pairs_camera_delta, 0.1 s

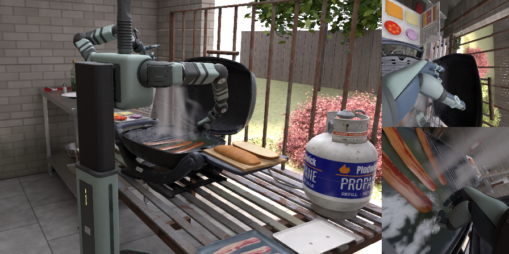R 65 51 1960, -2 97 23, -85 -15 51, 6, tips 15 26 90, 15 53 92, 5 37 62, -8 34 56. L -193 -423 2040, 93 -8 35, 24 -60 -77, 61, tips 13 10 103, 13 -89 104, 5 -36 62, -8 -34 55. Base. Camera 772, 2 -97 -24

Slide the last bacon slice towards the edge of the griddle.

R: position x=+5 y=+0 z=+0 rotation rx=+0.0 ry=+0.0 rz=-0.1 grip=-1 thumb thumb_x=+0 thumb_y=+1 thumb_z=-1 index index_x=-1 index_y=+0 index_z=+0 middle middle_x=+0 middle_y=+0 middle_z=+0 ring ring_x=+0 ring_y=+0 ring_z=+0 | L: position x=+0 y=+0 z=+0 thumb thumb_x=+0 thumb_y=+0 thumb_z=+1 index index_x=+0 index_y=+0 index_z=+0 middle middle_x=+0 middle_y=+0 middle_z=+0 ring ring_x=+0 ring_y=+0 ring_z=+0 | base forward=+0 left=+0 turn_left=+0.0
